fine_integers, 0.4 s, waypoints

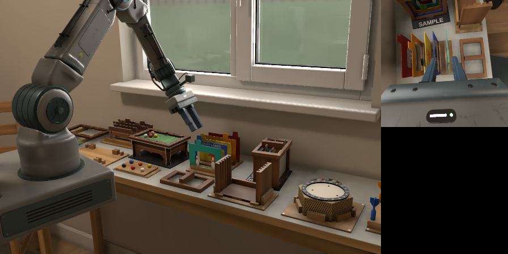R 582 26 163, 16 -54 -82, -96 -27 -1, 30. Base. Camera -315 -993 578, 62 73 -29, 75 -66 -3
58218,2573,16328,21533,-16355,6754,2950,0,0,0

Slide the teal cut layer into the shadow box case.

58051,1143,11834,21592,-16300,6750,2229,-13,0,0
